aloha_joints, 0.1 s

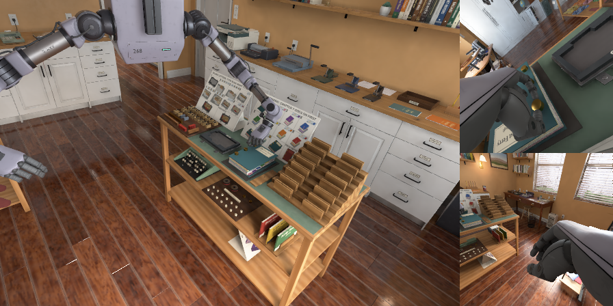R joints 5 65 81 117 -77 -41, 420 -479 307, -19 49 -85, 81 57 15, 14, tips 15 32 125, 22 62 125, 5 61 126, -11 40 66, -27 37 60. L joints -16 49 79 91 -71 -104, 258 490 53, 1 0 -100, -18 98 0, 10, tips 16 -29 108, 22 -63 109, 5 -45 63, -12 -43 56, -28 -40 51. Torso joints 628. Base. Camera 1257 -332 867, -69 45 -56, 50 86 8
[-0.281, 0.853, 1.374, 1.596, -1.234, -1.814, 0.11, 0.016, -0.029, 0.108, 0.022, -0.063, 0.109, 0.005, -0.045, 0.063, -0.012, -0.043, 0.056, -0.028, -0.040, 0.051, 0.084, 1.134, 1.412, 2.044, -1.349, -0.708, 0.15, 0.015, 0.032, 0.125, 0.022, 0.062, 0.125, 0.005, 0.061, 0.126, -0.011, 0.040, 0.066, -0.027, 0.037, 0.060, 0.628, 0.000, 0.000, 0.000]

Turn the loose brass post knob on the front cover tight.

[-0.479, 0.933, 1.507, 1.715, -0.827, -1.469, 0.14, 0.016, -0.025, 0.108, 0.022, -0.066, 0.109, 0.005, -0.045, 0.063, -0.012, -0.043, 0.056, -0.027, -0.040, 0.051, 0.086, 1.133, 1.411, 2.043, -1.351, -0.708, 0.15, 0.015, 0.032, 0.125, 0.022, 0.062, 0.126, 0.005, 0.061, 0.126, -0.012, 0.040, 0.066, -0.027, 0.037, 0.060, 0.628, 0.000, 0.000, 0.000]
